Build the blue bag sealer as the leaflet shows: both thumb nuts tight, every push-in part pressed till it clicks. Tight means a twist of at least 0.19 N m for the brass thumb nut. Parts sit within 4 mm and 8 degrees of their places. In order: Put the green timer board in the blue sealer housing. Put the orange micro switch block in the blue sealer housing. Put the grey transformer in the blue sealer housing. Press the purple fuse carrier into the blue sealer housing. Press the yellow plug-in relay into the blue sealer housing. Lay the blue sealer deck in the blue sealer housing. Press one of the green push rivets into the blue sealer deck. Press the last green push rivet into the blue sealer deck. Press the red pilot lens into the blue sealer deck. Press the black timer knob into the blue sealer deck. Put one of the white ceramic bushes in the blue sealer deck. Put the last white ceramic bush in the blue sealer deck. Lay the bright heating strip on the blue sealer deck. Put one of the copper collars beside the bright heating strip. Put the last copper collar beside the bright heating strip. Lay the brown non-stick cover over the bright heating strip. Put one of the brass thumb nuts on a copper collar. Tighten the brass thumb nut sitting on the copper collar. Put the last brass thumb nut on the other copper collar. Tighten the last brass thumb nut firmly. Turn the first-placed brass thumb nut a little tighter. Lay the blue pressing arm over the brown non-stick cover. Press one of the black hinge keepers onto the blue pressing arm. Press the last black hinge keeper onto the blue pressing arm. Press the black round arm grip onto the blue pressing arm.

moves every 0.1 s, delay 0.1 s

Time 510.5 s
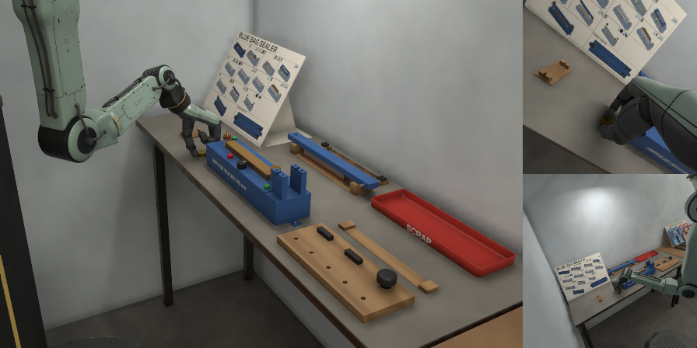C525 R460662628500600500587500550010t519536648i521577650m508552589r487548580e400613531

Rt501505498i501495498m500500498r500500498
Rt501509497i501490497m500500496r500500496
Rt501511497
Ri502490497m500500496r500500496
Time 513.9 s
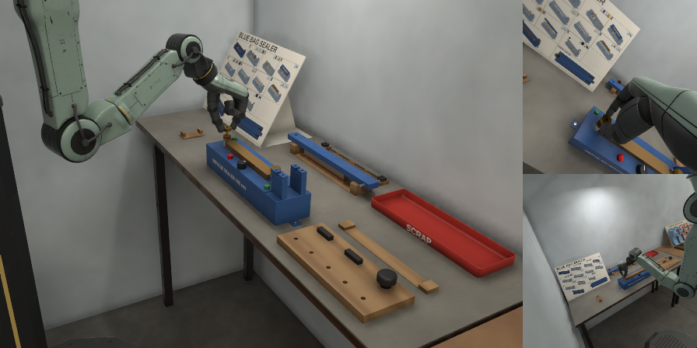C525 R479636611501600503585498553008t520538648i521575650m509554576r486552568e401613533

hold
R500500500
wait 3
R500501500
R500503500
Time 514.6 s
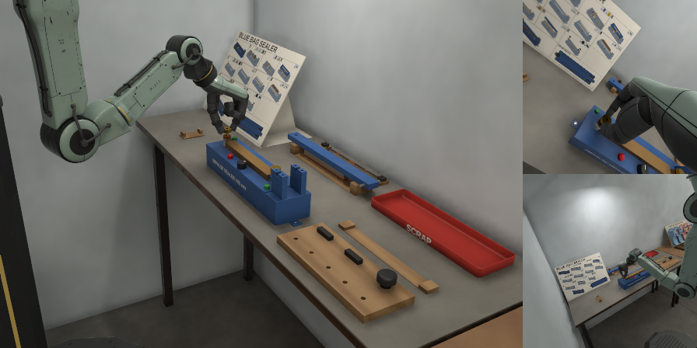C525 R479637611501600503585498553008t520538648i521575650m509554576r486552568e400613533

R500503500
R500502500t501508498i501492498
R500501500t500503499i500497499
Rt500499500i500501500
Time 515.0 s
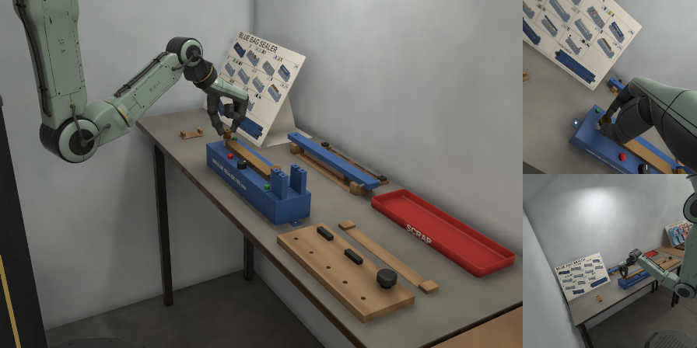C525 R479638611501600503585498553008t520538648i521576650m509554576r486552568e400613532

hold
R500501500t500499500
Rt500499500i500501500
Rt500497500i500503500
Rt500496500
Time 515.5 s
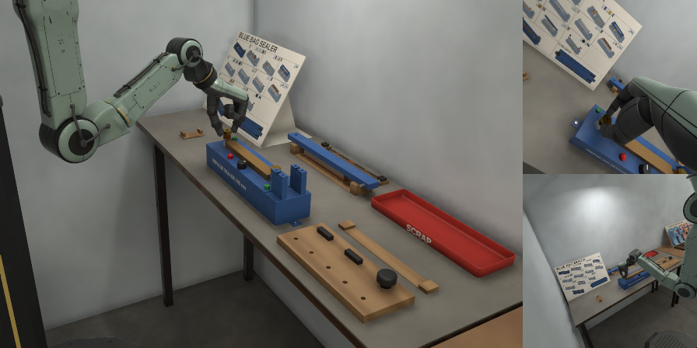C525 R479638611501600503585498553011t520536648i521578650m509554576r486552568e400613532

Rm500500501r500499501
Rt500497500i499501500m500499506r500498506
Ri499501500m500498509
R500502501499500500500m499498509r501499507
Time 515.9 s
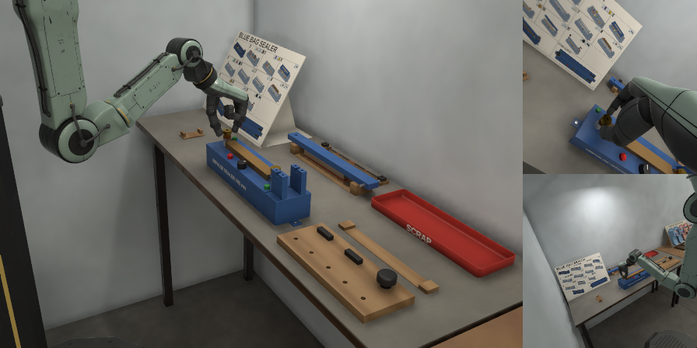C525 R479638611501600503585498553016t520532648i521580650m509553580r486550571e400613532

R500505500498500501500t500499501m499500506r501499506
R497504491m499501504r501499505
R494501482m500500503r500499504
R489499481m500500502
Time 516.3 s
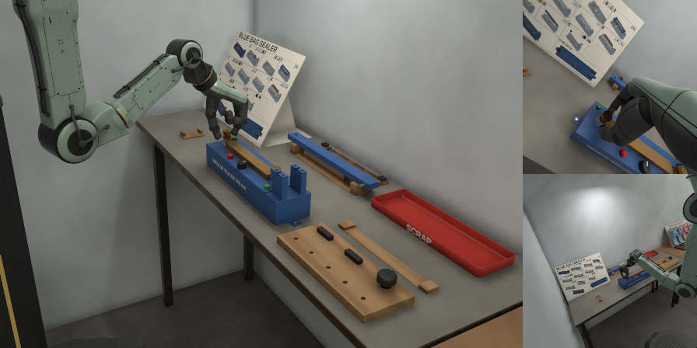C525 R478640609500600501585500553018t519531649i520583650m508552587r487549578e399613532

R484499487
R480500497m500501501
R479500507i501494500
R485500518i501494499
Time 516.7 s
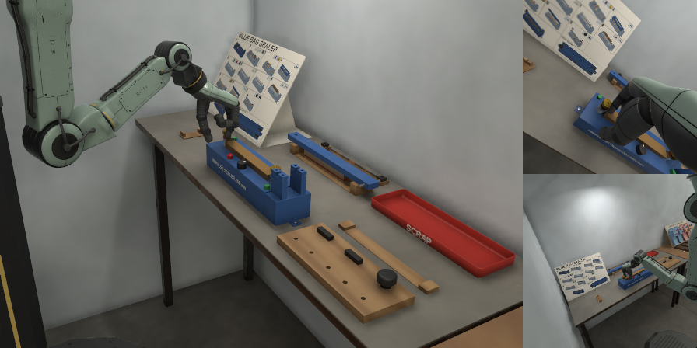C525 R472639603500600501586499551019t519531649i519585650m508552589r487548580e394613526

R496501526i500497500
R508502522i500502500
R517501513i499505501
R520501501i499508501
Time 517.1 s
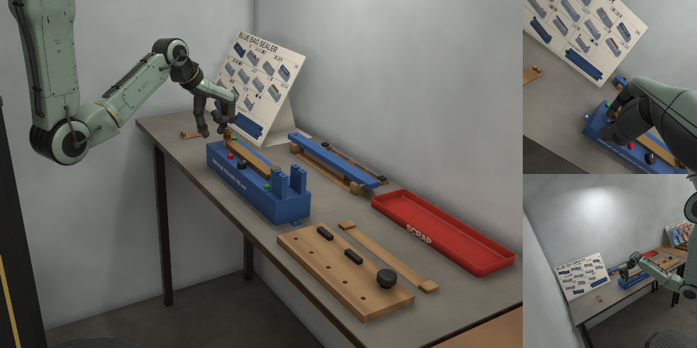C525 R471639612500600501585499553014t519531649i521574649m508552590r487548580e397613528

R518500492500500500500i498510502
R513500483i497511502
R506500478
R495500481
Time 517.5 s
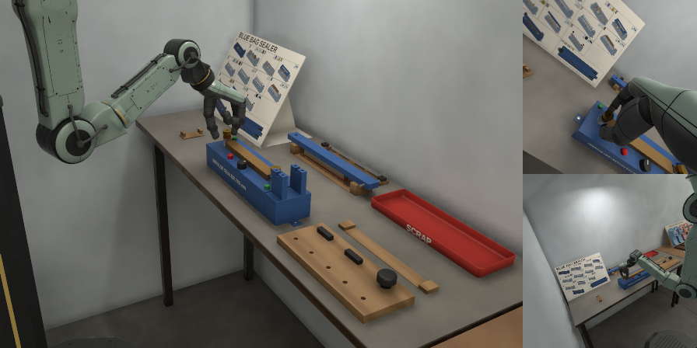C525 R477639609500600501585500553020t519531649i520587651m508553590r487548580e399613531

R485500488i500497499
R481500498i500496499
R480500508i501494499
R486500518i501492499
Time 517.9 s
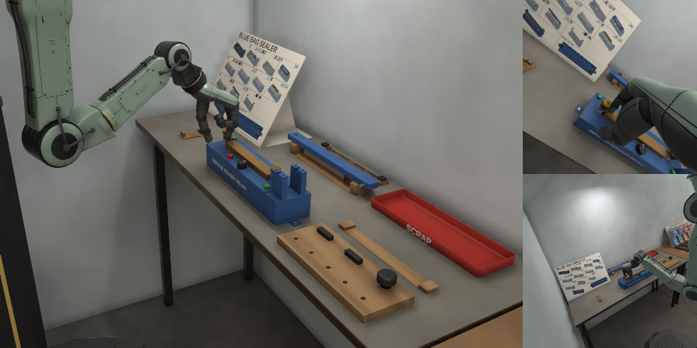C525 R472639603501600500586499551020t519531649i519587651m508553590r487548580e393613526

R495501527
R508502524
R517501514i499505501
R521500500i499507502
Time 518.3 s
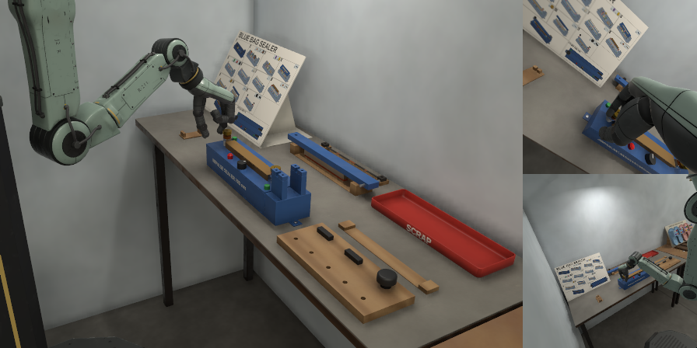C525 R471640612500600500585499553015t519531649i521576649m508553590r487548580e397613528

R518499491i499507501
R512500483i498506501
R505500480i498500500
R495500482
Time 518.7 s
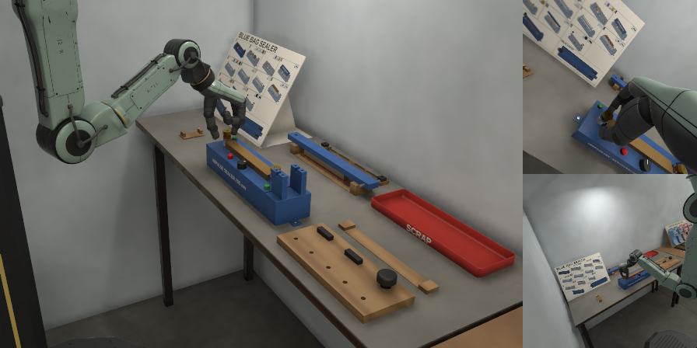C525 R477639609500600501585500553020t519531649i520587651m508553590r487548580e399613531

R485500487i499496499
R481500497i500496499
R480500507i500493499
R486500518i501492499
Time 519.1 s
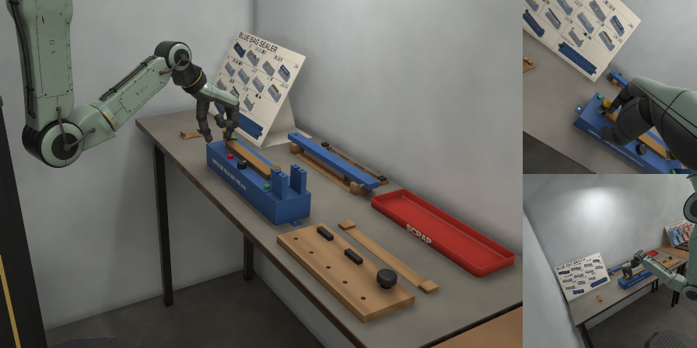C525 R472639603501600501586499551020t519531649i519586651m508553590r487548580e394613526

R496501526i500496499
R508502523i499501500
R517501513i499505501
R520500500i499506501
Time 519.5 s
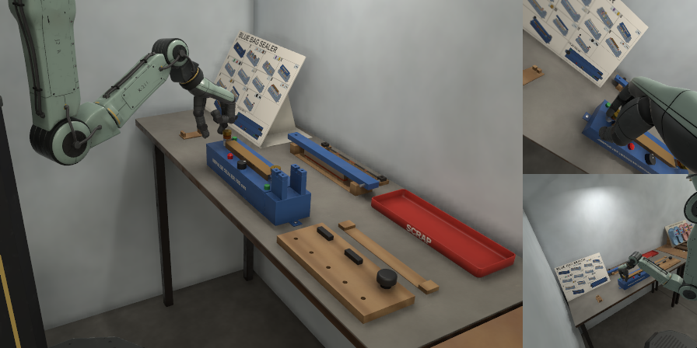C525 R471640612500600501585500553014t519531649i521575649m508553590r487548580e397613528

R519499493i498508501
R517500493i497509501
R512501497i497503500
R506500501i499501500
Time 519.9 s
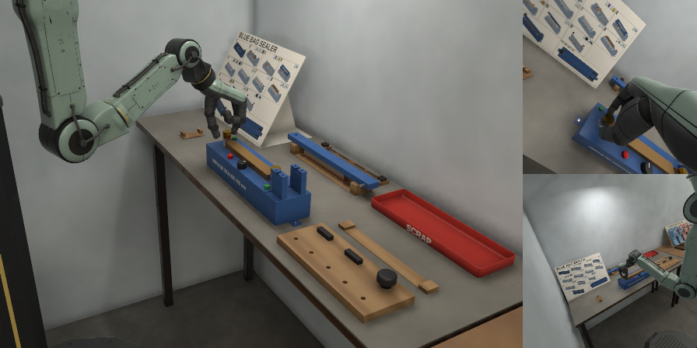C525 R478640611500600501585500553018t519531649i520583650m508553590r487548580e400613532

Ri500499500
Ri500498500
Ri500498500
hold
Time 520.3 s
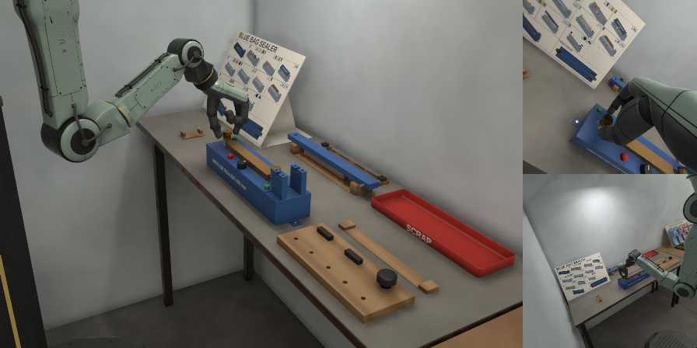C525 R479640612500600501585500553018t519531649i520583650m508553590r487548580e401613533

Ri500499500
hold
hold
hold
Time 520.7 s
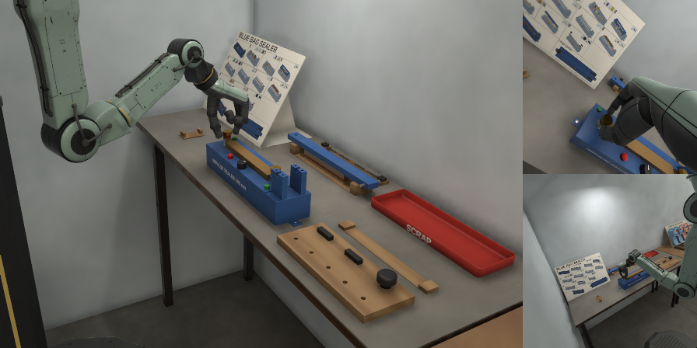C525 R479640612500600501585500553018t519531649i520582650m508553590r487548580e401613533

hold
R497500490
R494500481
R489499481
R484499486
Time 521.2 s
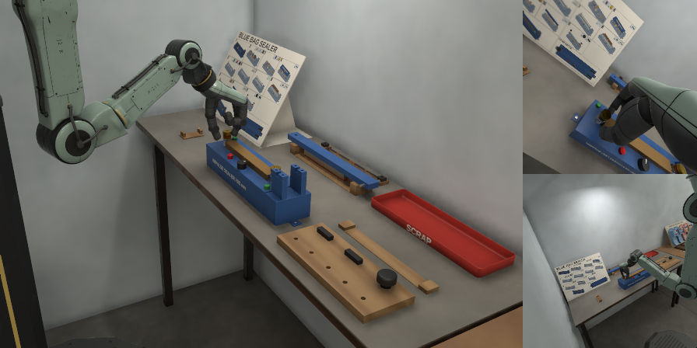C525 R478640608500600501585499553019t519531649i520584651m508553590r487548580e398613530

R480500497i501496499
R479501507i501494499
R486501518i501493499
R497501525
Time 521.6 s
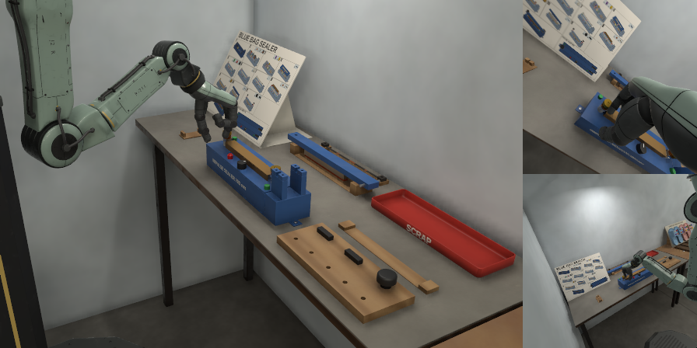C525 R471639604500600501586499552017t519531649i520580650m508553590r487548580e393613525

R509501521
R517501513i499505501
R519501501i499508502
R518500491i498511502
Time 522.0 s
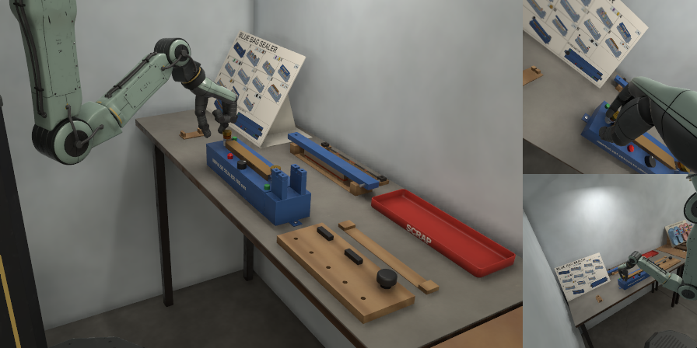C525 R472639613500600501585500553013t519531649i522573648m508553590r487548580e398613530

R514500483i497513502
R508501477i497506500
R496500480i498500500
R485500488i499497500
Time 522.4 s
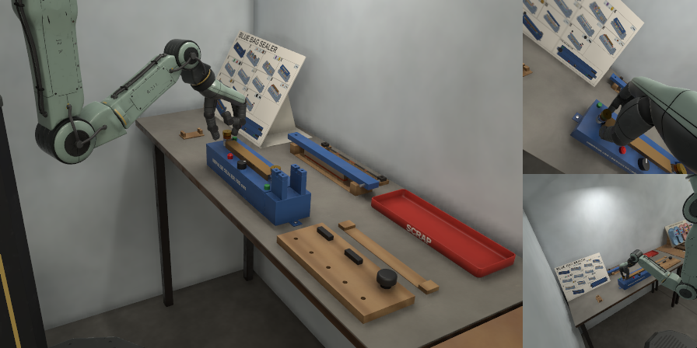C525 R478639607500600501585500553020t519531649i520587651m508553590r487548580e398613530

R480500499i500496500
R480500508i501494499
R486501518i501491499
R495501527i501495499
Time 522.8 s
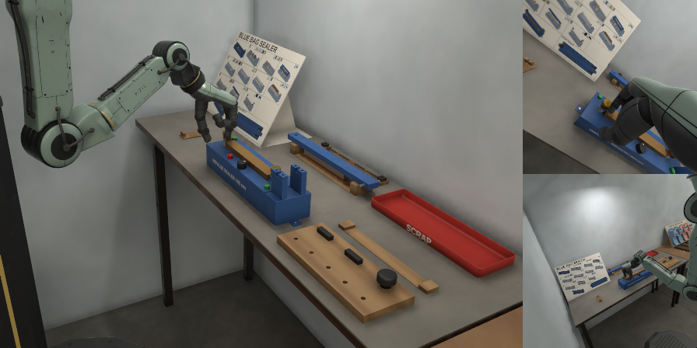C525 R471639603501600501586499551019t519531649i519584651m508553590r487548580e393613525

R508501523
R517501514i499504500
R520500500i499505501
R518500492i499507501
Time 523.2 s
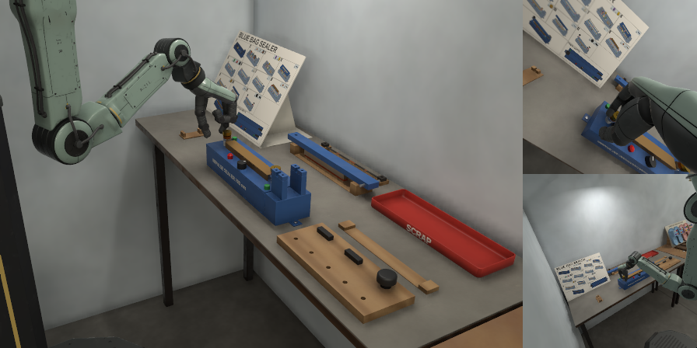C525 R472640613500600500585500553014t519531649i521576649m508553590r487548580e398613530

R516500493i498508501
R512501498500498500500t500501500i498500500
R506500501500487500500i499498500
R501500502500475499500i500497500
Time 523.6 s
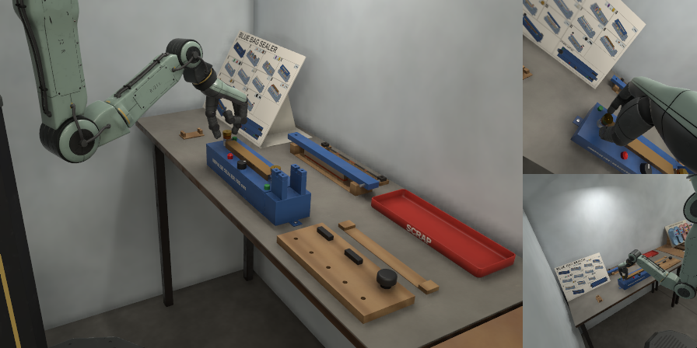C525 R479640611500600501584500554018t519531649i520584650m508553590r487548580e400613533

R500500501500470499500
R500500500500469500500
R501499500500468500500
R501500500500467500500
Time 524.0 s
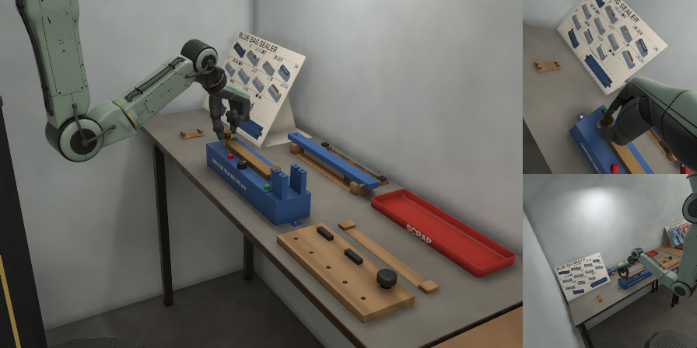C525 R479640612500600500554500584016t520532649i520581650m508553590r487548580e403613535

R500500500500465500500
R500500500500462500500
R501500500500459501500
R501500500499456501500t500501500i500499500
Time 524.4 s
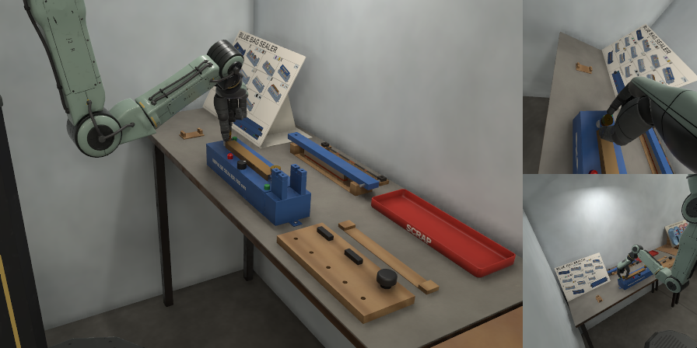C525 R479640612501600501502499600016t520532649i520581650m508553590r487548580e413612540

R501499500499468501500t500505500i501495500
R500499500t500508500i501492500
R499500499500500501500t500508500i501490500
R499499499500503500500i499500500
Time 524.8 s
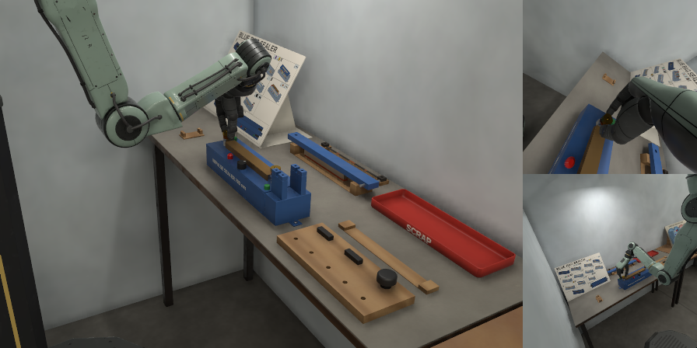C525 R479640612500600501459500591010t520536649i521578650m508553590r487548580e425609546

Rt501507497i501491497m500500499r500500499
R500501500500503500500t502517494i503481493m500500496r500500497
R500501500500516500500t503526490i505471489r500500496
R499500500499532500500t503527490i505472489m500500496
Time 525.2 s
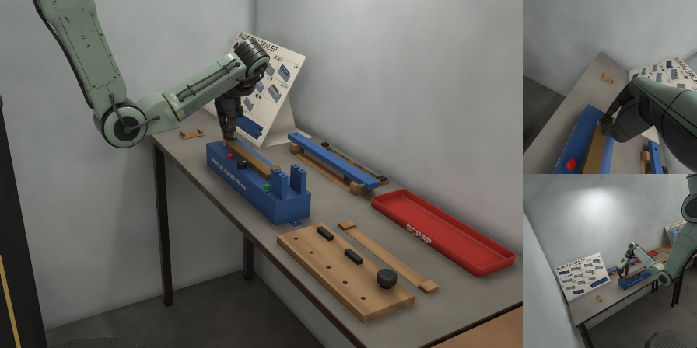C525 R479640612500600501463499593007t520539648i521576650m508553589r487548579e424610546

R499499500500540500500m500500496r500500496
R500499499501540500500m500500496
R500499500500538500500t506526490m500500496r500500497
R500499500500535500500m500500496r500501497
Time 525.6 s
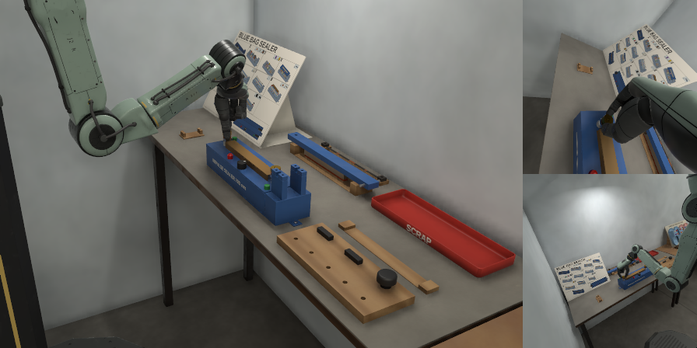C525 R479640612499600500516500599006t517539648i521575650m508553583r487548574e411613539

R500499500500533499500
R500499500500532499500m500500497r500501497
R500499500500531499500m500500497r500501497
R501499500500531499500
